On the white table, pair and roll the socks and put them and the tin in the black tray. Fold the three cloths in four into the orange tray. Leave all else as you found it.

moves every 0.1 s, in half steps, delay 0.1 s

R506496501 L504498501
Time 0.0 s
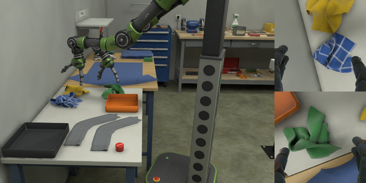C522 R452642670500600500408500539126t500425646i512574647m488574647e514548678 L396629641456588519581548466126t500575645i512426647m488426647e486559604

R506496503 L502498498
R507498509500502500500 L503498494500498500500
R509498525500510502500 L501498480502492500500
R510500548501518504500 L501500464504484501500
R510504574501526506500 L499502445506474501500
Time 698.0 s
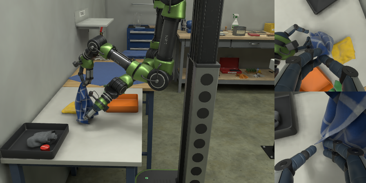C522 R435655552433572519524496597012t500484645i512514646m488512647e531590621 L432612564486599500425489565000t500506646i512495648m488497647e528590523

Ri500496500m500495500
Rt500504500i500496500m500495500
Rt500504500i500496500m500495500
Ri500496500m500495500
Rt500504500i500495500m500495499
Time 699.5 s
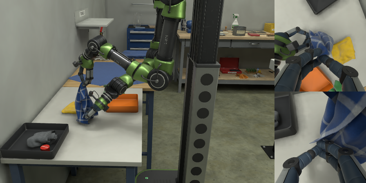C522 R435655553433572519524496597000t500497644i512501646m488500647e531590622 L432612564486599500425489565000t500506646i512495648m488497647e528590523

Rt500519489
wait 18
R504498500
R506498500t500512493i500490494m500490494
R512496500t500497498i500505498m500505498
R520492500t500483501i500517500m500517500
R528490498t500481502i500515500m500515500
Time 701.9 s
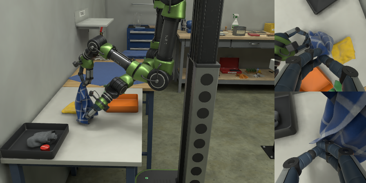C522 R436654553433572519524496597000t500496643i512503645m488503645e532590622 L432612564486599500425489565000t500506646i512495648m488497647e528590523

R534488497i500516502m500516502
R536488497t500493501
R536488495
R534490495
R530492498
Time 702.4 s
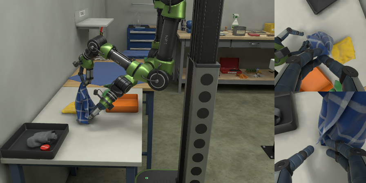C522 R443652552433572519524496597025t500478646i512520647m488520647e535590625 L432612564486599500425489565000t500506646i512495648m488497647e528590523

R522492500
hold
hold
R504498500
hold
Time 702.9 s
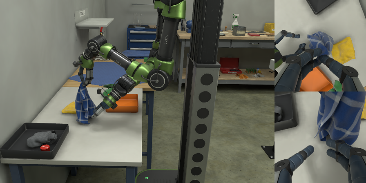C522 R446651552433572519524496597025t500478646i512520647m488520647e536590627 L432612564486599500425489565000t500506646i512495648m488497647e528590523

hold
R502500500
hold
R502500500500500498500 L502500500
R502498502 L500502500
R504496506498500498500 L496506498500502500500
R508496510496500496500 L488512496500504502500
R512494516496498494500 L480518494500508502500
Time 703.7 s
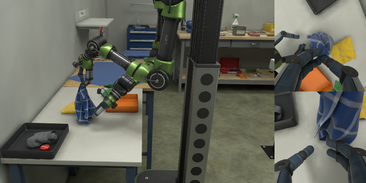C522 R446651552434573519524497597025t500478646i512520647m488520647e536590627 L431612564486599500426489566000t500506646i512495648m488497647e528590523

R516492522494498492500 L474526490498510502500
R518492526494498490500 L472530490498510502500
R518492526494500488500 L470532488498510504500
R518492526494500488500 L468530489498512504500
R518490526494500490500 L468532489498512504500
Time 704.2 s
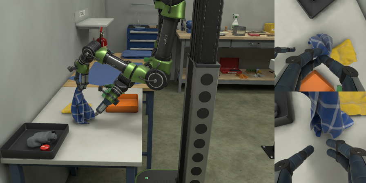C522 R450649557440578514522499597025t500478646i512520647m488520647e540590633 L424619562484599500431489572000t500506646i512495648m488497647e525589524

R518490526494498490500 L468532489498512504500
R518490526494498490500 L468532489498512504500
R518492526492498488500 L468530489498512504500
R518492526492498488500 L468530487498512504500
R518492526492498486500 L470532486498512502500
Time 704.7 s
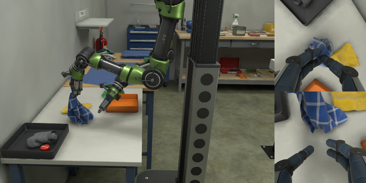C522 R454648562446584509521503598025t500478646i512520647m488520647e545590638 L417626559482598500438488578000t500506646i512495648m488497647e520589524

R518492526492500486500 L468530487498512502500
R516492526492500484500 L468530487498512504500
R516492528492498482500 L468530487498512504500
R514492526492498480500 L472530486498512504500
R514494524492498482500 L474526488498512502500
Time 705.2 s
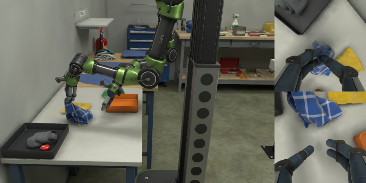C522 R457647568457590503521506598025t500478646i512520647m488520647e550589640 L410633556480598500446489583000t500506646i512495648m488496647e515588524

R510496516494498486500 L480520490498508502500
R508496510 L486510494498506502500
R504496506498500496500 L496506496
hold
L502500500
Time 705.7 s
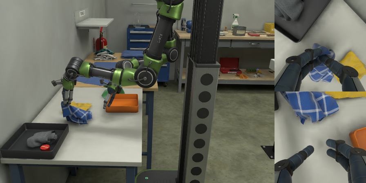C522 R459646570463593500520508598025t500478646i512520647m488520647e551589640 L407636555479598500450489586000t500506646i512495648m488496647e512587524

R502500500
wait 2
R500500498502500500500
R494502498
R484504494506498502500
R470510488510496504500
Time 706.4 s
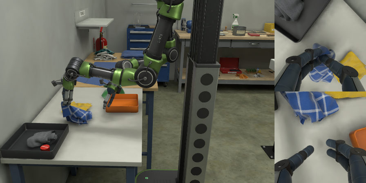C522 R457647570463593501520507598025t500478646i512520647m488520647e550589639 L407636555479598500450489586000t500506646i512495648m488496647e512587524

R458514483514494506500
R450516479516492508500
R444518479516492508500
R442518479518492508500
R442520479518492508500
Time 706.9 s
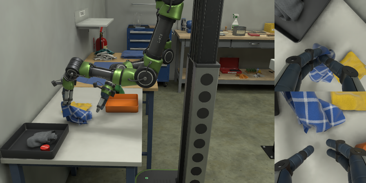C522 R448650566459591509516498599025t500478646i512520647m488520647e542590633 L407636555479598500450489586000t500506646i512495648m488496647e512587524

R442518479518492508500
R444520479518492508500
R444518479518492508500
R450518481516494508500
R456514483512494508500
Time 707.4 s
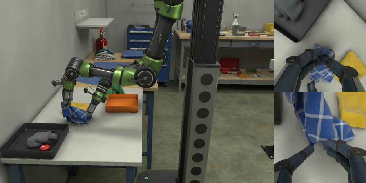C522 R435654562453586518511485598025t500478646i512520647m488520647e531590624 L407636555479598500450489586000t500506646i512495648m488496647e512587524

R470510488508496506500
R482504492
hold
R498498500502500500500
hold
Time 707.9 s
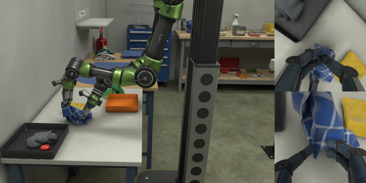C522 R429656560450584522509480598025t500478646i512520647m488520647e525589619 L407636555479598500450489586000t500506646i512495648m488496647e512587524

hold
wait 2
R502498498498500502500
R502498490496498504500
R502498484494498508500
R502496476490498512500
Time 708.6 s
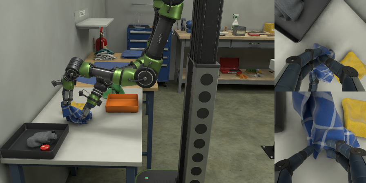C522 R429656559449584521509481598025t500478646i512520647m488520647e525589619 L407636555479598500450489586000t500506646i512495648m488496647e512587524

R502496472490498514500
R501494468488498514500
R501494468488498514500
R500496470488498514500
R500498472488496514500
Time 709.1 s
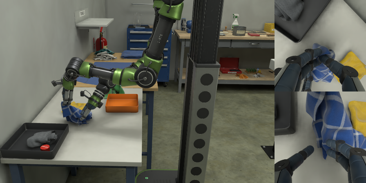C522 R429655553441580514509489599025t500478646i512520647m488520647e526589619 L407636555479598500450489586000t500506646i512495648m488496647e512587524

R496504480
R492510488494498508500
R486516496
R486522504
R488526506
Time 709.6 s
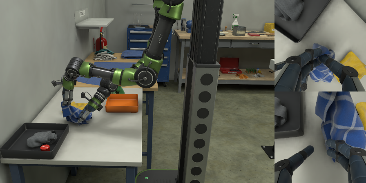C522 R427656549436576509508495600025t500478646i512520647m488520647e525589618 L407636555479598500450489586000t500506646i512495648m488496647e512587524

R492528506
R496526504
R498524502
R500518502
hold
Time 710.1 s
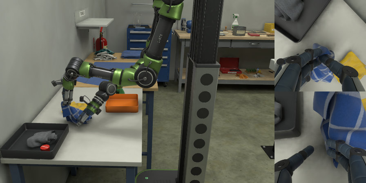C522 R425663550436576509508495600025t500478646i512520647m488520647e522588616 L407636555479598500450489586000t500506646i512495648m488496647e512587524

hold
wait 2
R502500500
R500502500
R500504500
R500504502
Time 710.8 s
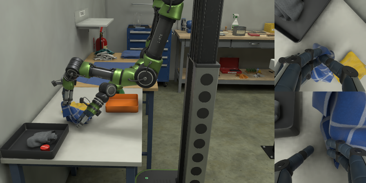C522 R425664550436576509508495600025t500478646i512520647m488520647e522588616 L407636555479598500450489586000t500506646i512495648m488496647e512587524

R500504502
hold
R500502500
Rm500501500
hold
R502500500m500501500
hold
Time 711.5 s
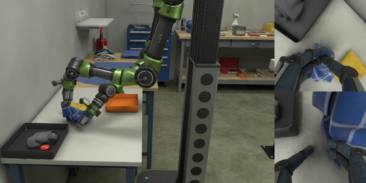C522 R424665550436576509508495600025t500478646i512520647m488521646e521588615 L407636555479598500450489586000t500506646i512495648m488496647e512587524

Rm500501500
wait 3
R502502502
hold
hold
R504502498m500501501
R506502494
R508502490
R510504488
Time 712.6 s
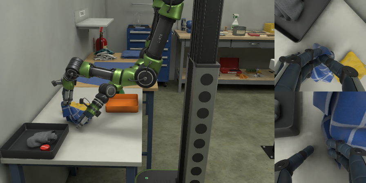C522 R424665550436576509508495600026t500478646i512520647m488522647e521588615 L407636555479598500450489586000t500506646i512495648m488496647e512587524

R512506486
R512506486m500498500
R512508486m500497500
R512508488m500496500
R512510488m500495499
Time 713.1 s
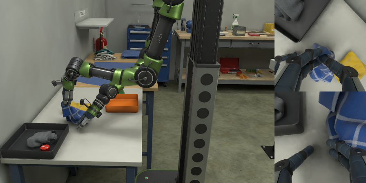C522 R426665547435576510508494600028t500478646i512520647m488525648e521587613 L407636555479598500450489586000t500506646i512495648m488496647e512587524

R512510488m500493499
R514510486m500492499
R514510486m500491499
R514512486
R514512488m500491498
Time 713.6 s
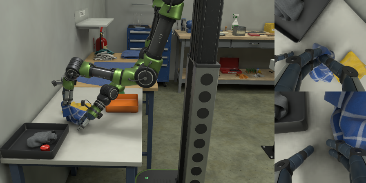C522 R427665544435576510508494599027t500478646i512520647m488524647e521587612 L407636555479598500450489586000t500506646i512495648m488496647e512587524

R514512488m500490498
R514512486
R514512486m500491499
R514512486
R514512488m500492499
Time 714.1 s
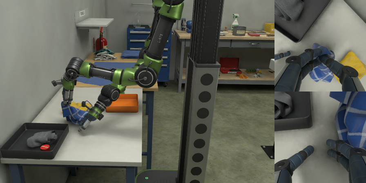C522 R429665541435576510508494599025t500478646i512520647m488521646e520586610 L407636555479598500450489586000t500506646i512495648m488496647e512587524

R514512488
R514514490
hold
hold
hold
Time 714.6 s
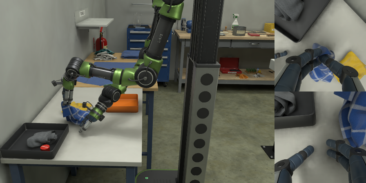C522 R430665539435575510508494600025t500478646i512520647m488520646e520586609 L407636555479598500450489586000t500506646i512495648m488496647e512587524

Rm500494500
hold
Rt500498500i500503500m500496500
R508512502
R510508502t500498500i500502500m500497500
R514500504
R520490506496500498500m500498500
R524482512494500496500
R526474520492500494500m500502500
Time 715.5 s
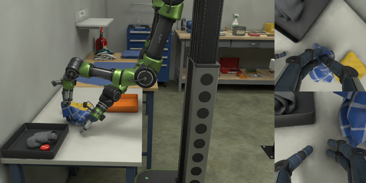C522 R432665539436576509508494600027t500476646i512523647m488518646e522587611 L407636555479598500450489586000t500506646i512495648m488496647e512587524

R526476530492502492500m500504500
R527480538490502490500m500504500
R527486542490502490500m500503500
R529488544490500488500
R527488544490500488500
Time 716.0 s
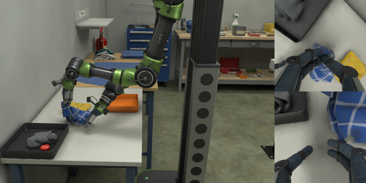C522 R437660545441580505509500600029t500476646i512523647m488522646e528589619 L407636555479598500450489586000t500506646i512495648m488496647e512587524

R525488544490500488500
R521492546494502490500
R517496548496502490500
R515498550498500490500
R513498550498500490500
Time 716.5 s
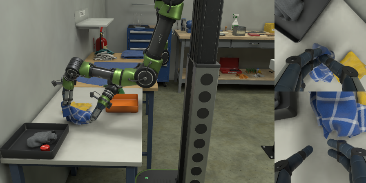C522 R442659554448585500509506599030t500476646i512523647m488523646e535590627 L407636555479598500450489586000t500506646i512495648m488496647e512587524

R511500546500500490500
R507500540
R506500528502500494500
R504498516
hold
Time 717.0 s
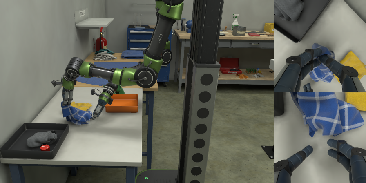C522 R444659563453588499510506599030t500476646i512523647m488523646e540590631 L407636555479598500450489586000t500506646i512495648m488496647e512587524

R502500504500500500500
R502500502
hold
hold
R500498500t500504500i500496500m500496500
R498500500502500498500t500506498i500496499m500497499
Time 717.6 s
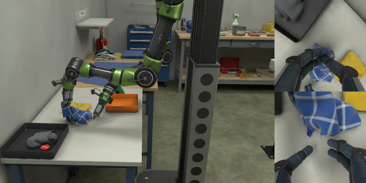C522 R444659564454589500509505599029t500477646i512522647m488522646e540590631 L407636555479598500450489586000t500506646i512495648m488496647e512587524

R492500502508500498500t500503500i500497500m500497500
R484500504514500496500t500506498i500495499m500496499
R478500506518500494500t500510497i500491498m500492498
R472502506520502492500t500499500i500500501m500500501
R472506506520502492500t500496502i500503501m500502501
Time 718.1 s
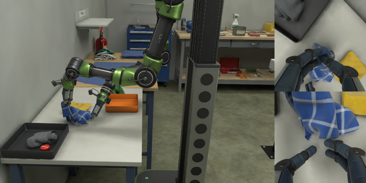C522 R440659565457590508510496599011t500486643i512514646m488515645e535590628 L407636555479598500450489586000t500506646i512495648m488496647e512587524

R474510506518500492500
R478514506514500494500t500497501
R480518506
R484520504
R488518502
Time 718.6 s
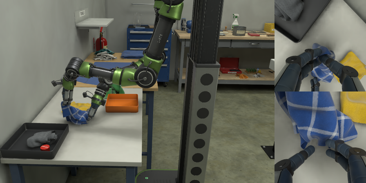C522 R436662567461591516510486599022t500480645i512519647m488519646e529590623 L407636555479598500450489586000t500506646i512495648m488496647e512587524

R494514502
R496508502
hold
hold
hold
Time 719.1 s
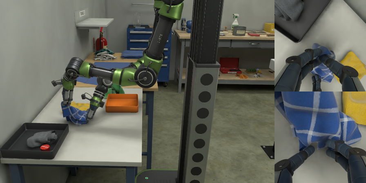C522 R434665567461591516510486599022t500480645i512519647m488519646e527589622 L407636555479598500450489586000t500506646i512495648m488496647e512587524

Rt500504500i500495500m500496500
Rt500505500i500494500
Rm500495500
Rt500505500i500494500m500495500
Rt500505500i500494500m500495500
Rt500505500i500494500m500495500
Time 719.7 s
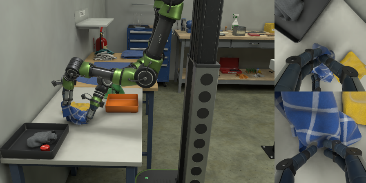C522 R434665567461591516510486599010t500486645i512513647m488513646e527589622 L407636555479598500450489586000t500506646i512495648m488496647e512587524

Rt500505500i500494499m500495500
Rt500505500i500494499m500495500
Rt500505500i500494500m500495500
Rt500505500i500495500m500495500
Rt500505500i500495500m500495500
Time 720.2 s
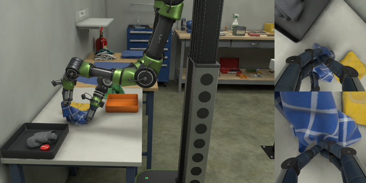C522 R434665567461591516510486599000t500493646i512504647m488506647e527589622 L407636555479598500450489586000t500506646i512495648m488496647e512587524

Rt500505500m500495500
Rt500505498i500495498m500496499
Rt500514493i500488494m500489495
Rt500521487i500482490m500483491
Rt500522487i500481490m500483491
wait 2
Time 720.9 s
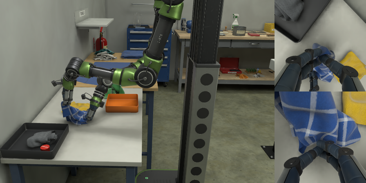C522 R434665567461591516510486599000t500498644i512501646m488501646e527589622 L407636555479598500450489586000t500506646i512495648m488496647e512587524

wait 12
R504498500
hold
R510494502
R514488502
R520484502
R524480504
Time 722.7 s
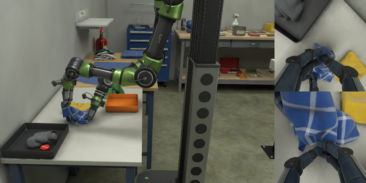C522 R435663567461591516510487599000t500498644i512501646m488501646e528589623 L407636555479598500450489586000t500506646i512495648m488496647e512587524

R526480504
R526480504
R524482502
R520484502502500500500
R514488502t500496501i500503500m500503500
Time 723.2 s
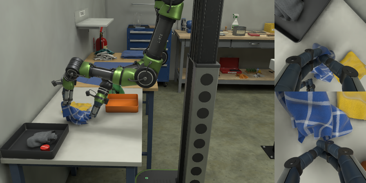C522 R440660568461591516510486599000t500498644i512501646m488501646e532590626 L407636555479598500450489586000t500506646i512495648m488496647e512587524

hold
Rt500497501m500502500
R504498500t500505498i500496498m500496498
Ri500496498
Rt500501500i500499500m500499500
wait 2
Rt500499500i500500499
Rm500499500
Rt500500499
Rt500501500i500499500
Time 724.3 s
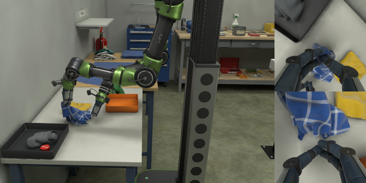C522 R442659568461590517510486599000t500495645i512504646m488504646e534590627 L407636555479598500450489586000t500506646i512495648m488496647e512587524

Rt500502500m500499499
Rt500502500i500498500m500498499
Rt500501500i500499500m500499500
Rt500499500
Rm500500499
Ri500500499
Rt500501500
Rt500502499i500499499m500499499
Rm500498499
Rm500498500
Ri500498500
hold
hold
Rt500501500
hold
Rt500501500
Ri500500499m500499500
Rt500501500
hold
Ri500499500m500499499
hold
Rt500500499
hold
hold
Rt500501499i500498499m500498499
Rt500502499
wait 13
R500498500498500500500
R498496502496500498500
R490492502492500494500
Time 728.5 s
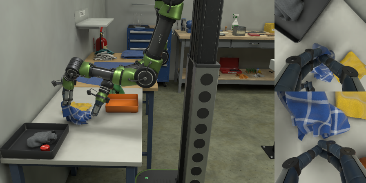C522 R442659568461591516510487599000t500495645i512503646m488504646e534590627 L407636555479598500450489586000t500506646i512495648m488496647e512587524

R484488502488500488500
R476482502484500484500
R472482502480502480500
R466482503480502480500
R466488505482502480500
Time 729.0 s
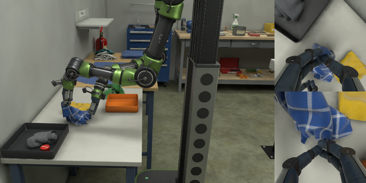C522 R437656568470595507509496599000t500495645i512503646m488504646e530590625 L407636555479598500450489586000t500506646i512495648m488496647e512587524

R466498503488500480500
R470508502494500480500
R476516502498500484500
R482522502498500488500
R490528502
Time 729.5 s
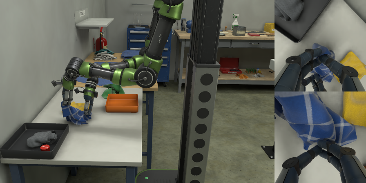C522 R431657568484599500509501600000t500495645i512503646m488504646e520588622 L407636555479598500450489586000t500506646i512495648m488496647e512587524

R496532502t500508498i500492498m500494498
R500532500t500515493i500486495m500488495
R502528500t500522488i500481491m500483492
R502520500
R502512500m500484492
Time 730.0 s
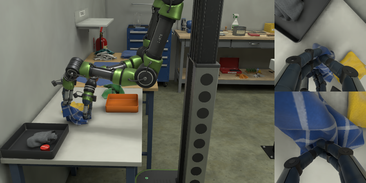C522 R430664568486599499510502600000t500499644i512501647m488502646e516587620 L407636555479598500450489586000t500506646i512495648m488496647e512587524

R502504500500500500500
Rt500518489
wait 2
R502500500
R502502500
R502504500
hold
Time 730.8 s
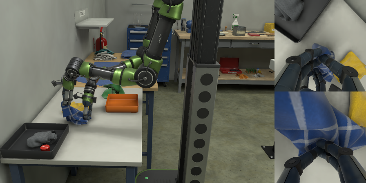C522 R430665568486599500510502600000t500499644i512501647m488501646e516587620 L407636555479598500450489586000t500506646i512495648m488496647e512587524

hold
hold
hold
R502502500
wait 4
R506500500
R512502500502502500500
R520502498
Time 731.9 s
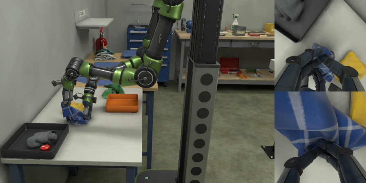C522 R430666568486599500510502600000t500499644i512501647m488501646e516587620 L407636555479598500450489586000t500506646i512495648m488496647e512587524

R524502498
R528504500
R528504500
R526504500
R526504498
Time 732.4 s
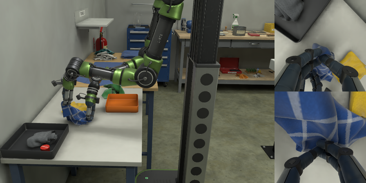C522 R435666568486599500510501599000t500499644i512501647m488501646e520588621 L407636555479598500450489586000t500506646i512495648m488496647e512587524

R526506498
R528506498i500483491
R528506500
R530506500
R528506500
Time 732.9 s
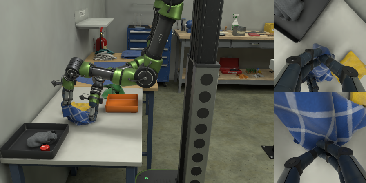C522 R439666567486599500510501599000t500499644i512501646m488500645e523589622 L407636555479598500450489586000t500506646i512495648m488496647e512587524

R528506500
R528506500
R530506500
R524506500
hold
